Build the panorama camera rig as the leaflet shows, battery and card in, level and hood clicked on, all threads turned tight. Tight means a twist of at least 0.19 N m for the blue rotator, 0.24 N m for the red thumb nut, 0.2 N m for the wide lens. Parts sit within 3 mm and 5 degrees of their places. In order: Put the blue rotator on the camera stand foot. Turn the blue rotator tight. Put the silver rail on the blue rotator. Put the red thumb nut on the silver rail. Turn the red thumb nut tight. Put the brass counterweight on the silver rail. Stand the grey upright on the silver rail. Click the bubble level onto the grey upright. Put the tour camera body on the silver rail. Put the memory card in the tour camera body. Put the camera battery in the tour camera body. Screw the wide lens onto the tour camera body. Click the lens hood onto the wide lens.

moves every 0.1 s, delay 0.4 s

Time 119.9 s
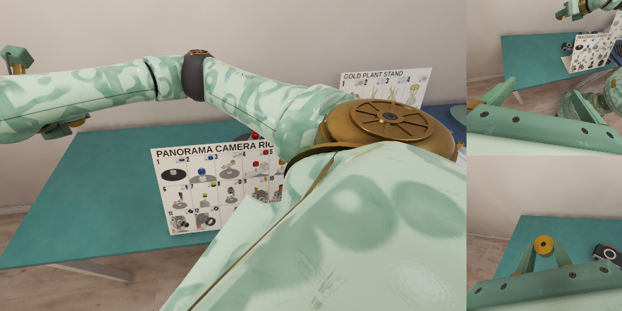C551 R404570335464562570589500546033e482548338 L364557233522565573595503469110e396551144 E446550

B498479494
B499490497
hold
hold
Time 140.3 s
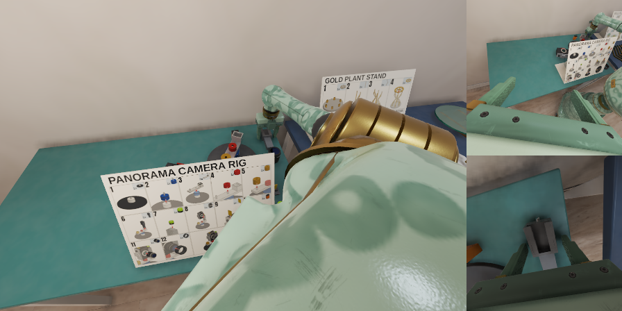C551 R537656405499600500599501513067e563585339 L365557233522565573595503469110e397551144 E446550

R500500500500500500460
R500500500500500500460
R500500500500500500490
R500500500500500500490
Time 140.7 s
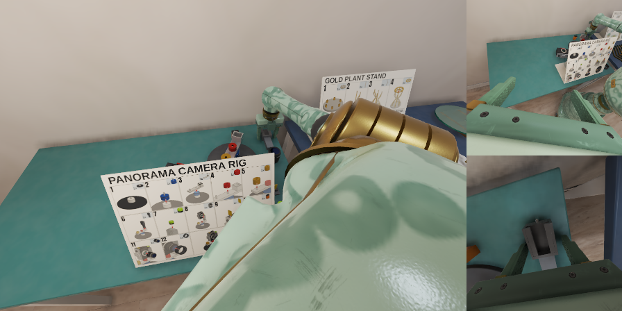C551 R537657405499600500599501513067e563585339 L365557233522565573595503469110e397551144 E446550

R500500500500500500490
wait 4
R500496500
R500492500500503500500
R499486501500511500500
R497482501500520500500
R495481502500532500500
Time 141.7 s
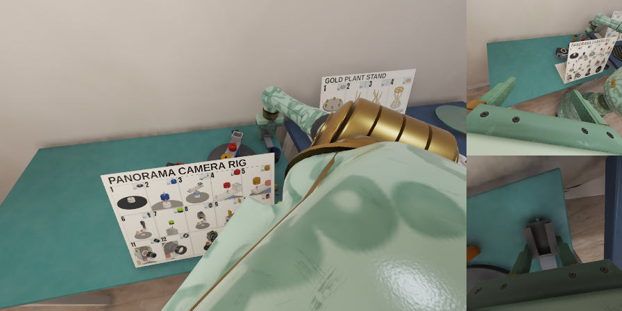C551 R537656405499600500599501513045e563585339 L365557233522565573595503469110e397551144 E446550

R494484502500541500500
R494487503500547500500
R495491503500549500500e494501503
R496495503500550500500
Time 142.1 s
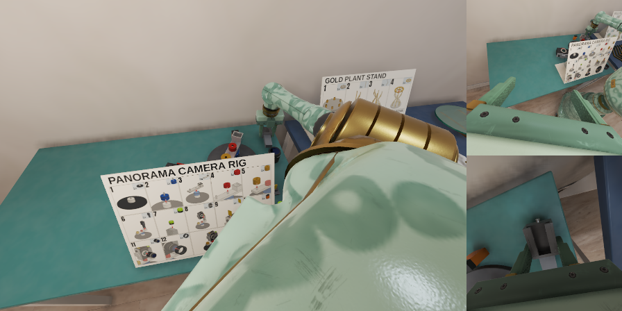C551 R536651405499600500600501492045e564583339 L365557233522565573595503469110e397551144 E446550

R496497503500551499500
R496500504500551499500
R497503504501550499500
R499506504501550499500
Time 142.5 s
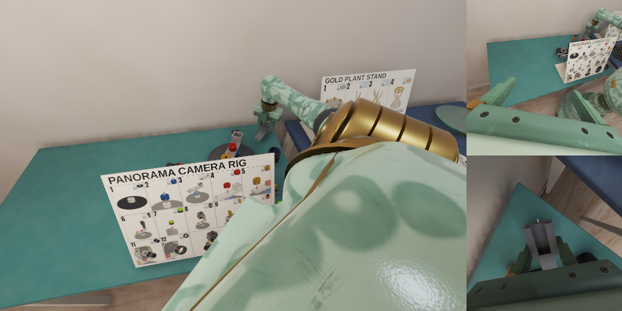C551 R534646406499600499573500431045e562583340 L365557233522565573595503469110e397551144 E446550

R499508505501549499500
R499510505502546500500
R500511504502541500500
R501508503501530499500
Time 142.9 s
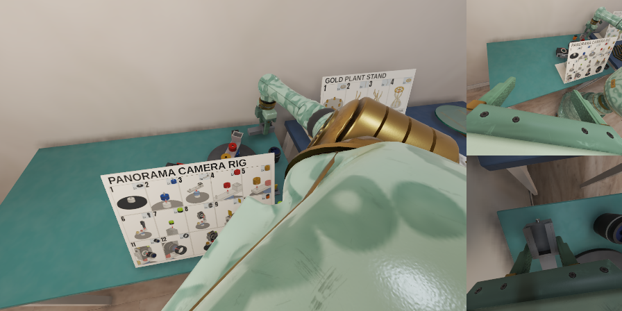C551 R532647408500600499508499400045e559583342 L365557233522565573595503469110e397551144 E446550

R501505502500519499500
R500502501501510500500
hold
hold
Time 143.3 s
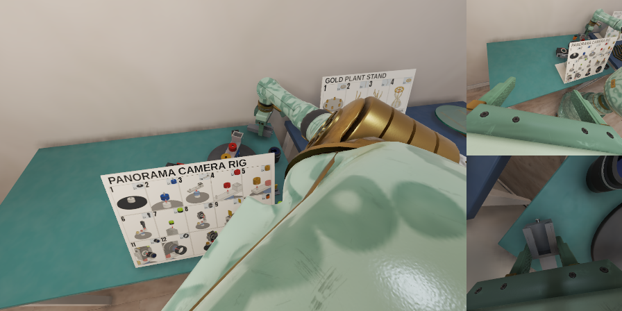C551 R532652410500600500447500415045e554585342 L365557233522565573595503469110e397551144 E446550

hold
hold
R500501499
R500503499
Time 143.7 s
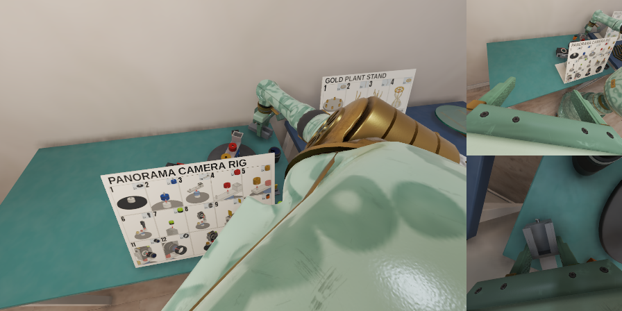C551 R532653411500600500437500422045e554585342 L365557233522565573595503469110e397551144 E446550

R500505499
R500506500
R500506500
R500505500500500500524
hold
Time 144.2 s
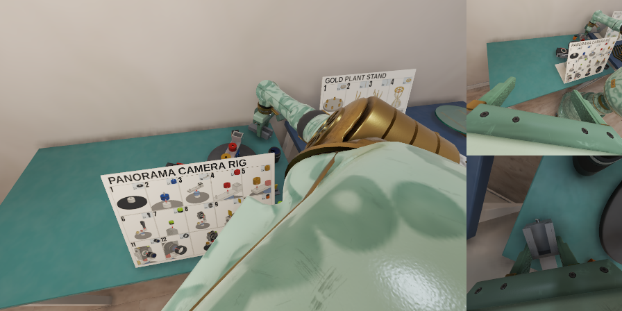C551 R532654410500600500437500422045e553585342 L365557233522565573595503469110e397551144 E446550

hold
hold
hold
hold
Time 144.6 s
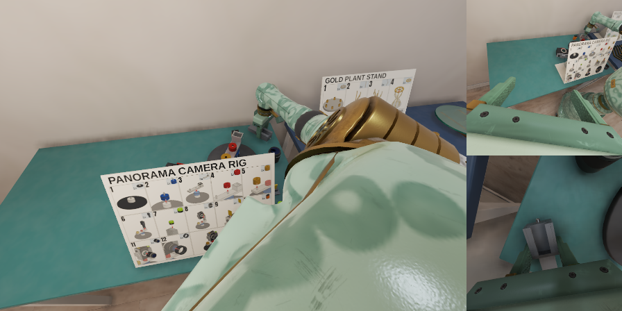C551 R532656411500600500437500422059e552586342 L365557233522565573595503469110e397551144 E446550

R500499499501500502500
R501498499503500504500
R502495498506500508500
R502493498509500511500
R502494497511500513500
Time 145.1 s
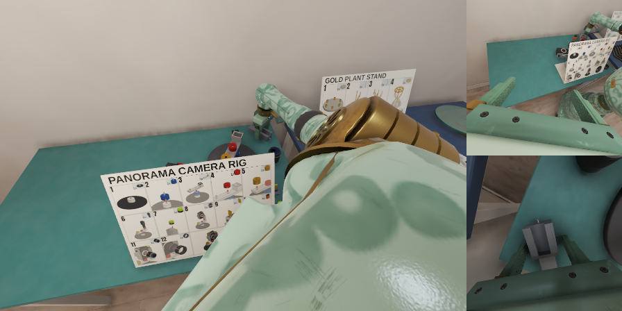C551 R532657410500600500437500422069e553586342 L365557233522565573595503469110e397551144 E446550

R502496497511500514500
R502497497511499514500e523511474
R502496497511499514500
R503497497511500515500
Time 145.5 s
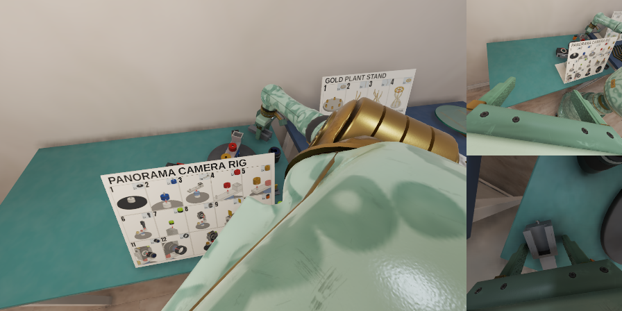C551 R532655410488599510437500422069e565588336 L365557233522565573595503469110e397551144 E446550

R503498497511500515500
R503499497511500514500
R503499497511500513500
R503499497511500513500
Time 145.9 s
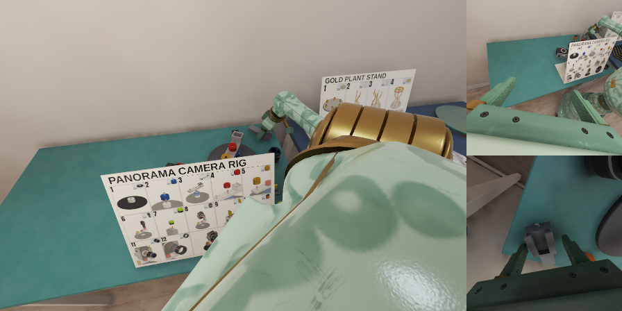C551 R533653409469591526437500422069e573592325 L365557233522565573595503469110e397551144 E446550

R503499498510500513500
R503500498508500510500
R502500499505500506500
R501500499503500503500
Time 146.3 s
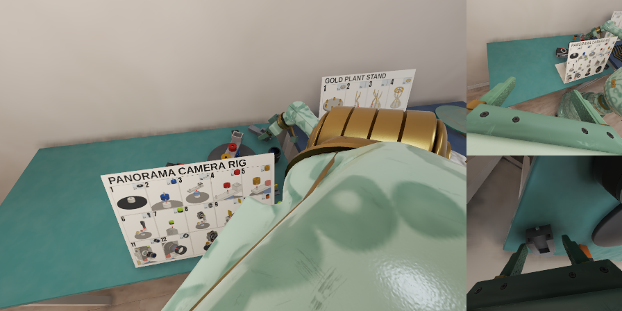C551 R535652408452578539437500422069e576598315 L365557233522565573595503469110e397551144 E446550

hold
hold
R500499500
hold
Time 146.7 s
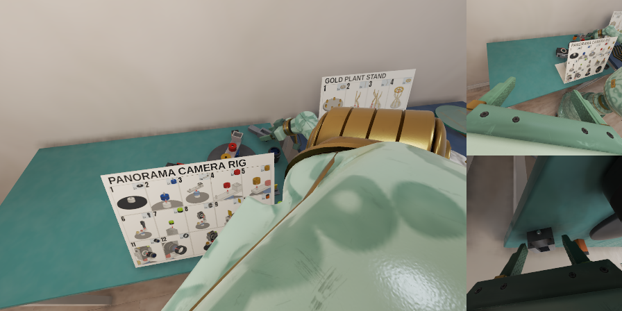C551 R536652407443567547437500422069e574601310 L365557233522565573595503469110e397551144 E446550

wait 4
R499500500
hold
hold
hold
R499501501
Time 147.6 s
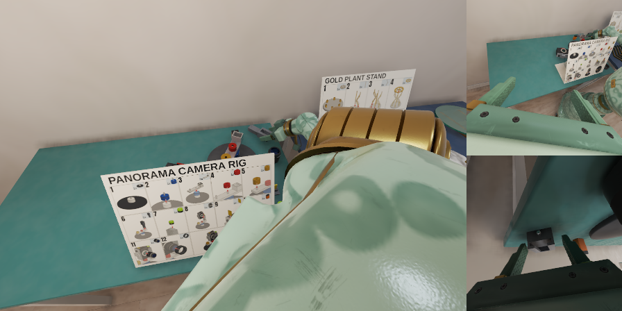C551 R536652407442567547437500422069e574602310 L365557233522565573595503469110e397551144 E446550

R498502502
R497504504
R497505505
R497505504
R498504503
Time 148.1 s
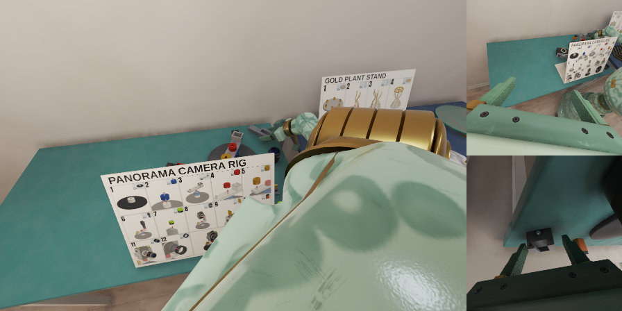C551 R535653407442567547437500422069e574602311 L365557233522565573595503469110e397551144 E446550

hold
hold
hold
R500499500500500500460
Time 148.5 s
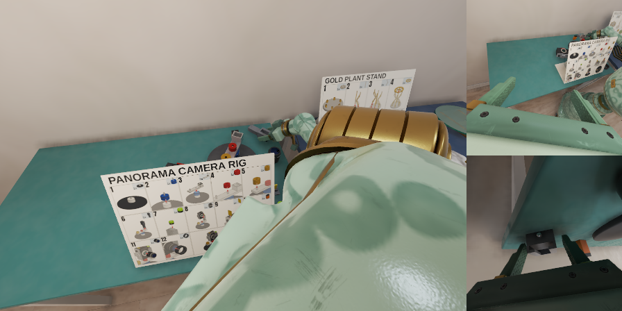C551 R534655409442567547437500422069e571602313 L365557233522565573595503469110e397551144 E446550

R500500500500500500460
R500500500500500500460
R500500500500500500490
R500500500500500500490
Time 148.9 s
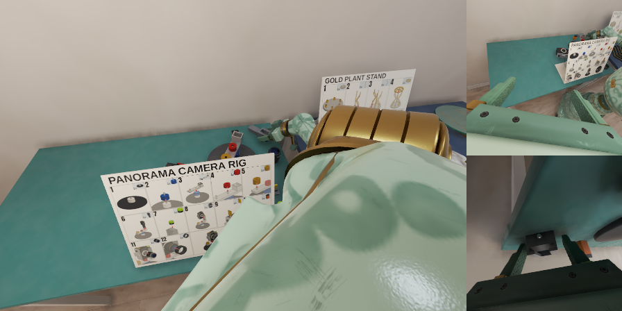C551 R534655409442567547437500422064e571602313 L365557233522565573595503469110e397551144 E446550

R500500500500500500490
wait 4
R500496500
R498490499500499500500
R491481500500496499500
R482474499501493499500
R471468499501490498500
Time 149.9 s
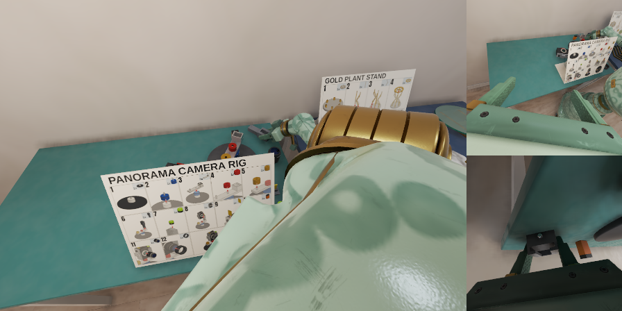C551 R534655409442567547437500422045e572602313 L365557233522565573595503469110e397551144 E446550

R464466498502487497500e500492514
R459464498502484497500
R457465497502483496500
R457465497502482494500
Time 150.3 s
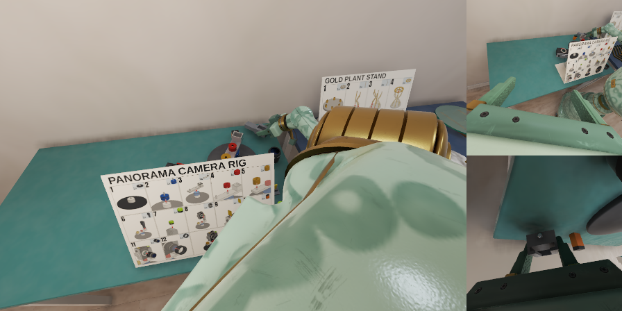C551 R527645409440568542444502417045e574599315 L365557233522565573595503469110e397551144 E446550

R458465497502481493500
R458465496502480492500
R458465496502480491500
R459466496503480489500
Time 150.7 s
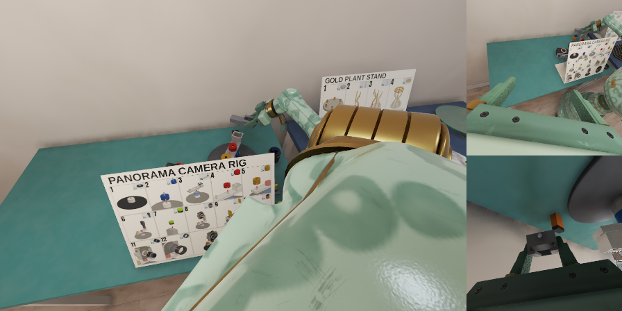C551 R509631408437572529466508406045e573593324 L365557233522565573595503469110e397551144 E446550

R461467495504479487500
R464468495505479486500e466477529
R467469495506479485500
R470472494506480484500
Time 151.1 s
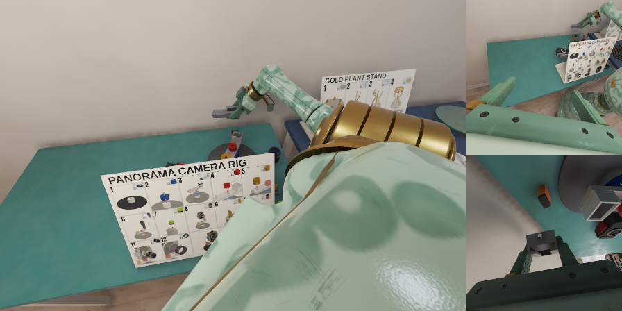C551 R492617406441580514495514401045e566582339 L365557233522565573595503469110e397551144 E446550

R473475493507481483500
R477478493508482483500
R481480493509482483500
R485483493510483483500
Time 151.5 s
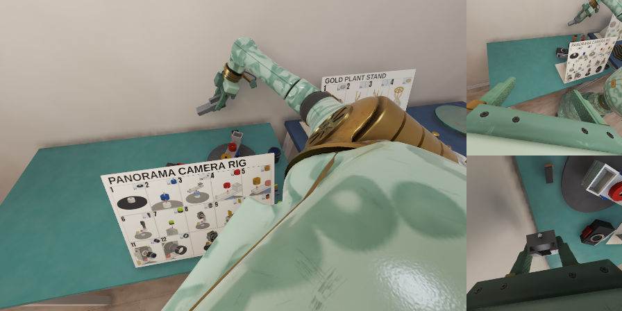C551 R478605403458591505529519406045e550573350 L365557233522565573595503469110e397551144 E446550

R488486492510485483500
R491489491511486484500
R494491491512486484500
R497494491512487484500
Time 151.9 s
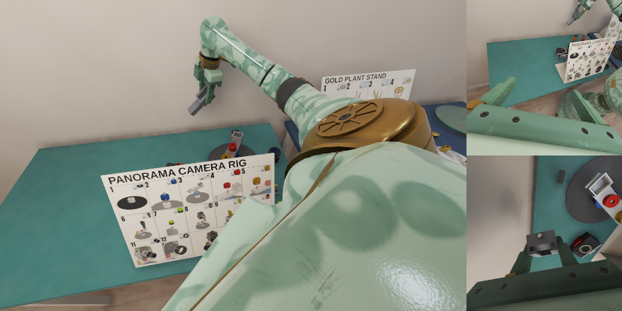C551 R470598400481598510557519420045e536568354 L365557233522565573595503469110e397551144 E446550

R498495490512487484500
R500496490512488485500
R502497490513489485500
R503498490513489486500e501493503
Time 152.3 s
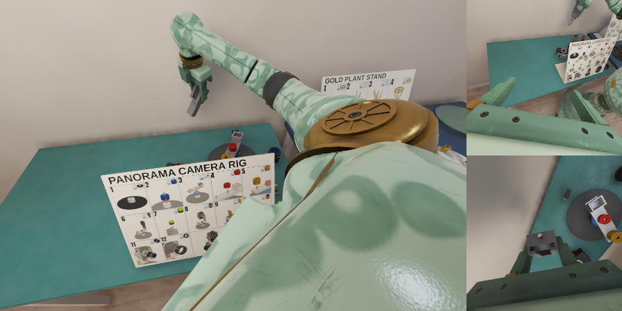C551 R467594397501597525576516436045e529566354 L365557233522565573595503469110e397551144 E446550

R503498490513489487500e503486505
R504499491513491488500e503487504
R504500492511492489500e502491502
R503500493508494492500e500493502
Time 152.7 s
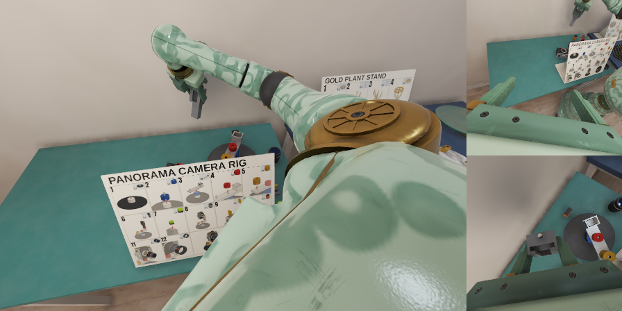C551 R467593392516588545588509453045e528565355 L365557233522565573595503469110e397551144 E446550

R502499496505496495500e500494502
R502499498
R501499499
hold
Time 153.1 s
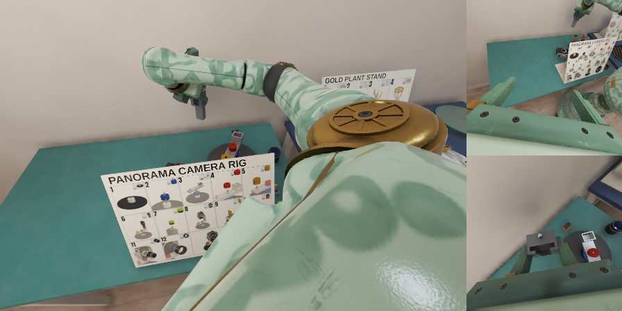C551 R468593389522576561593501464045e528560356 L365557233522565573595503469110e397551144 E446550

hold
R500499500501500500500 B499500500
B492499500
R501499499 B480499501
R503498498500500500500 B465498501
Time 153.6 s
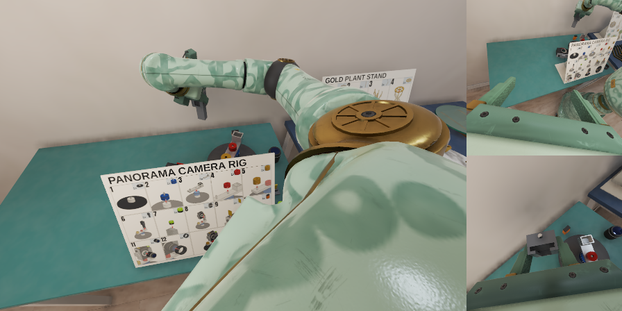C551 R469593389523575562594500465045e529559356 L365557233522565573595503469110e397551144 E446550

B453497501
B444497502
B439497502
B439497502
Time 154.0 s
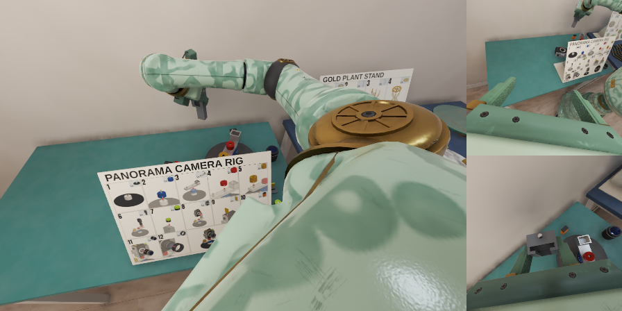C551 R469594389523575563594500465045e530559356 L365557232522565573595502468110e398551143 E446550

B442497502
B450497501
B461498501
B474499501
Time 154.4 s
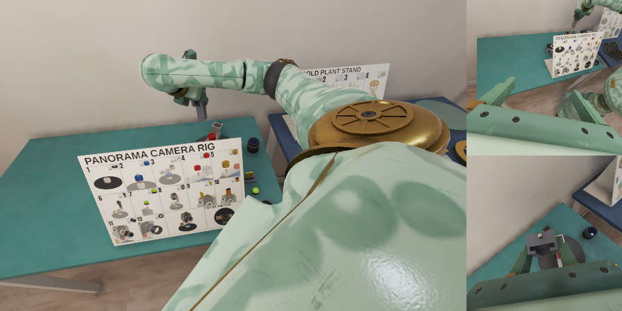C551 R469593389523574563594500465045e528559356 L365557233522565573595503469110e397551144 E446550

hold
hold
hold
hold
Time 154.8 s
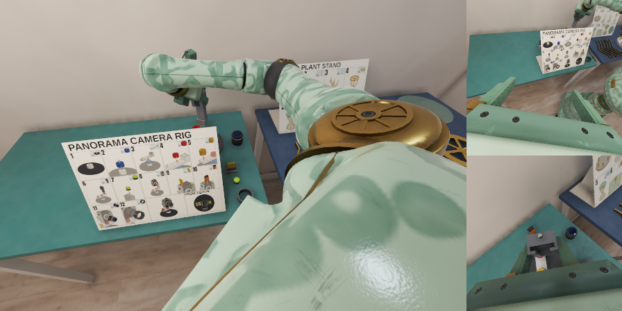C551 R468593389523574563594501466045e528560357 L365556233522565573595503469110e396551144 E446550

hold
hold
hold
hold
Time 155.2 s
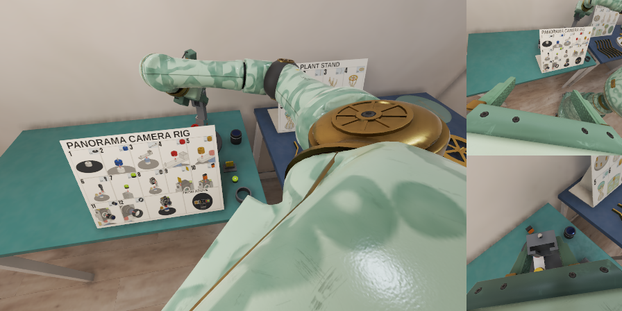C551 R469593389523575563594500465045e529559356 L365557232522565573595503469110e397551144 E446550

hold
hold
R498501503501499501500
R495504509502498503500
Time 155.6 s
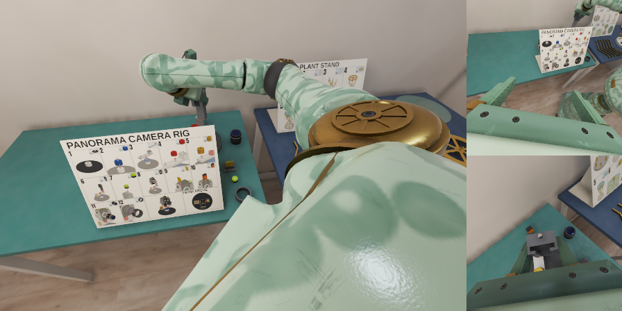C551 R469593389523575563594500465045e529559356 L365557232522565573595503469110e397551144 E446550

R491510518503498504500
R487514525503498503500
R486517528502499501500
R487516526500501498500
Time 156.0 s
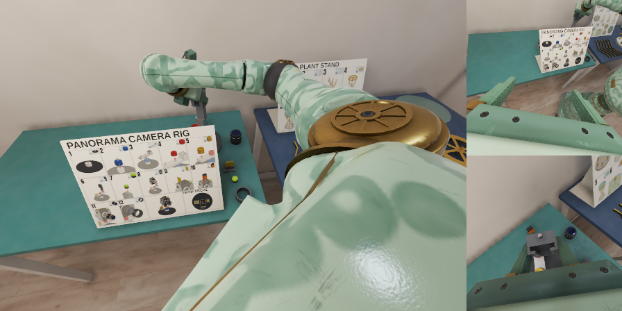C551 R468594391521574564594502467045e529561356 L365557233522565573595503469110e397551144 E446550

R491512519498502497500
R494507512498502497500
hold
hold
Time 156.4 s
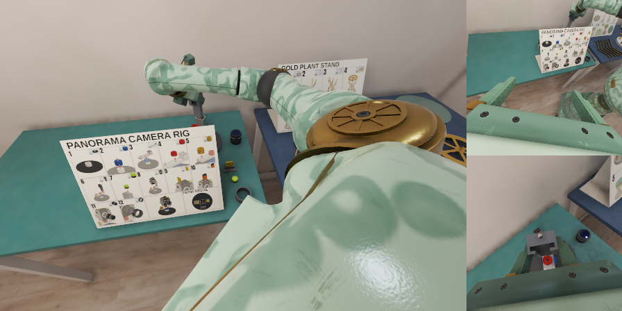C551 R462601402520573565594503467045e523565354 L365557233522565573595503469110e397551144 E446550

R500499499500500500500
R500499500
hold
hold
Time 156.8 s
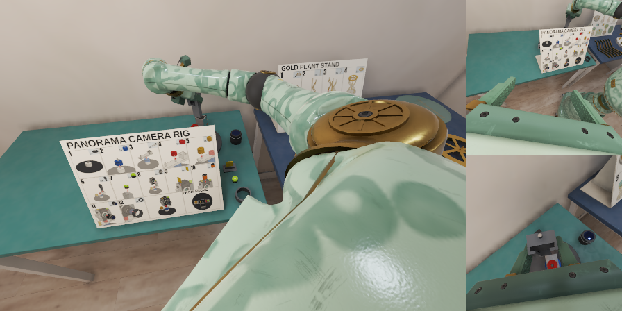C551 R461603405523574563594500465045e519565353 L365557232522565573595503469110e397551144 E446550

hold
R501499499
R501500500
R504502505
R506505509501499500500
R505506507
R502506502
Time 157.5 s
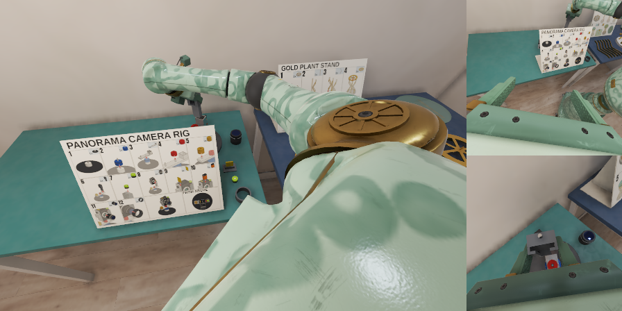C551 R461603405524574563594500465045e519565353 L365557232522565573595503469110e397551144 E446550

R501505499
R500505499
R500506500
R500506499
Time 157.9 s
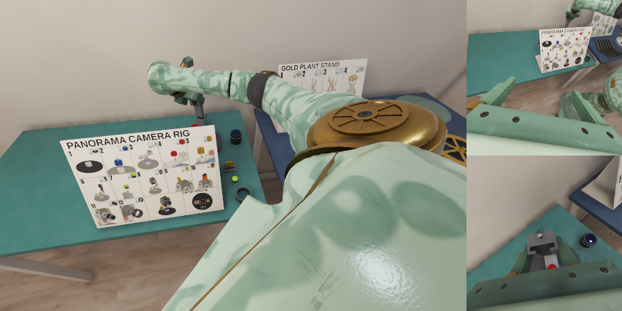C551 R462606407523574563594500466045e520565353 L365557232522565573595503469110e397551144 E446550

hold
R500500499
hold
hold
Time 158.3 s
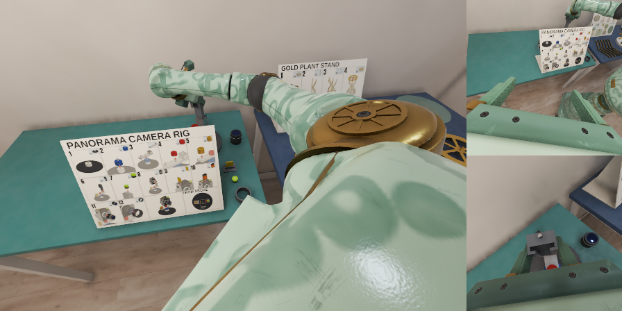C551 R462608408523574564594500466045e520566353 L365557233522565573595503469110e397551144 E446550

hold
hold
R500498498
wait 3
R500501499
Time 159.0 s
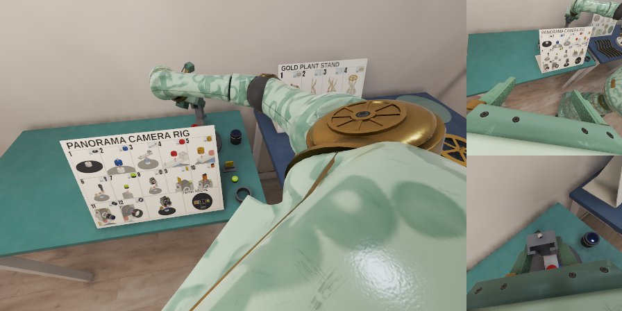C551 R462609407523573564594500465045e520567353 L365557232522565573595503469110e397551144 E446550

R500503499
R501507498
R500509498
R500508498
R500505499
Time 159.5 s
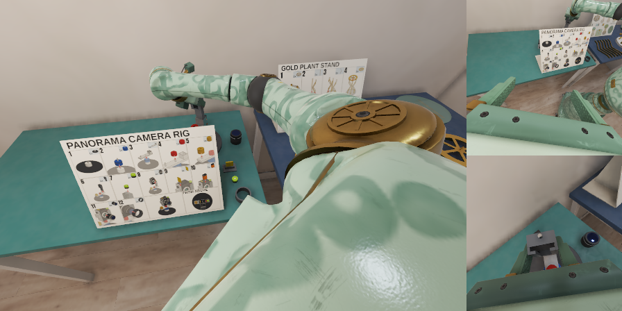C551 R462610407523573564594500465045e520567353 L365557232522565573595503469110e397551144 E446550

R500503498
R500501498499500500515
hold
R501500500
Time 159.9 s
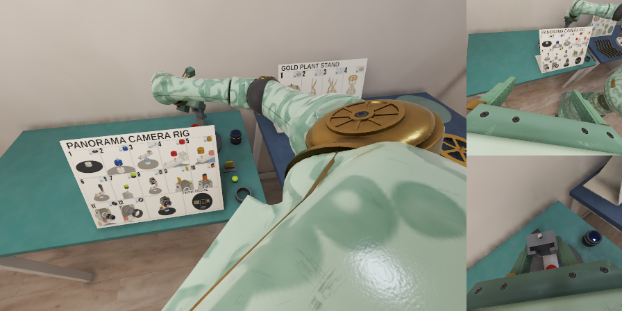C551 R462613407523573564594500465045e519568352 L365557232522565573595503469110e397551144 E446550

hold
hold
hold
hold
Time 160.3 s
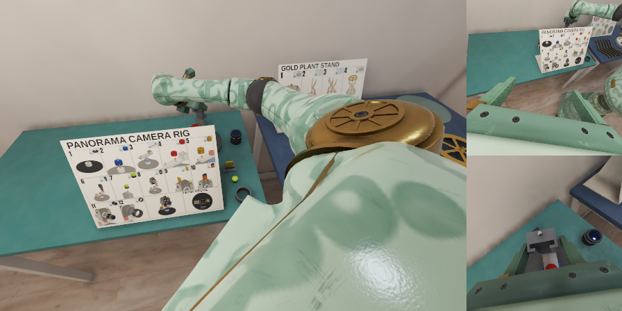C551 R462614407523574563594500465060e519568352 L365557233522565573595503469110e397551144 E446550

hold
hold
R501500500
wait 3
R499495497
R498490493
R496483486
R495478482501499501500
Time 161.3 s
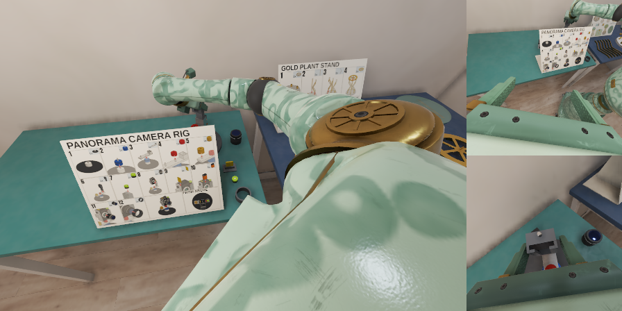C551 R462614407523574563594500465060e519568352 L365557233522565573595503469110e397551144 E446550

R496475483501496503500
R500476488501494505497
R507479496501491508500
R511482502501488511496
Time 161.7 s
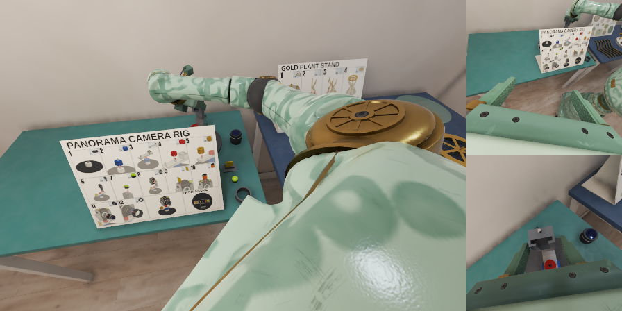C551 R461608402522574564594501466060e520567353 L365557233522565573595503469110e397551144 E446550

R514483505502486512500
R515483505502485513497
R517483505502484513500
R520482504501483512497
